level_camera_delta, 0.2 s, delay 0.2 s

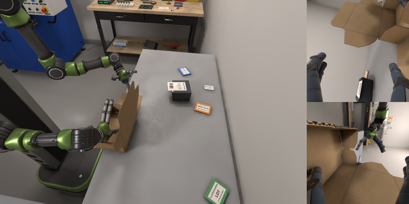R -194 652 472, 30 23 92, -8 -96 27, 126, tips 0 -92 136, 12 102 128, -12 102 129. L -115 624 684, 62 -12 -78, -6 98 -19, 126, tips 0 83 141, 12 -80 143, -12 -80 143. Base. Camera 753, 0 75 66, 100 0 0

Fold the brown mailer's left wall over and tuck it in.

R499509502503499500500t500480479i500500500m500500500 L403498503524530485484t500481505i500520504m500520504 B500500500
